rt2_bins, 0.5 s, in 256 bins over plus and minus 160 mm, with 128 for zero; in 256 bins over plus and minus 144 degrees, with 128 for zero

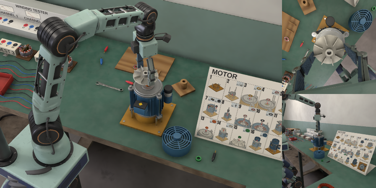R 442 -158 248, 0 0 -100, -60 -80 0, 97. Camera -557 -752 1358, 58 36 -73, 51 -86 -2

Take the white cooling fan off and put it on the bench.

0 105 221 132 128 128 128 92
